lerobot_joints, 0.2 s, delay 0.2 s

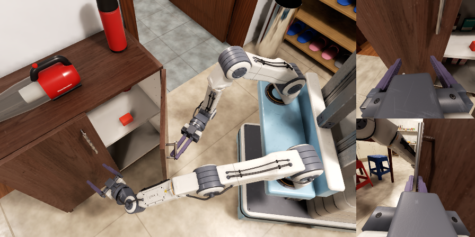R joints -21 53 122 -40 -83 3, 719 153 619, 48 87 -5, 87 -49 0, 12. L joints 17 85 41 -82 -44 59, 1040 239 518, 81 -47 -34, -50 -87 0, 80. Torso joints 350. Camera 684 518 1528, 4 -51 -86, -99 -11 2
{"right_j1.pos": -21.5, "right_j2.pos": 53.1, "right_j3.pos": 121.9, "right_j4.pos": -39.8, "right_j5.pos": -83.1, "right_j6.pos": 3.3, "right_grip.pos": 15, "left_j1.pos": 16.6, "left_j2.pos": 84.8, "left_j3.pos": 41.2, "left_j4.pos": -81.7, "left_j5.pos": -43.7, "left_j6.pos": 58.7, "left_grip.pos": 100, "t1.pos": 350.3}

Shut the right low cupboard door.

{"right_j1.pos": -27.0, "right_j2.pos": 56.7, "right_j3.pos": 106.7, "right_j4.pos": -14.9, "right_j5.pos": -70.9, "right_j6.pos": 4.3, "right_grip.pos": 0, "left_j1.pos": 16.6, "left_j2.pos": 84.9, "left_j3.pos": 41.1, "left_j4.pos": -81.7, "left_j5.pos": -43.7, "left_j6.pos": 58.7, "left_grip.pos": 100, "t1.pos": 350.2}
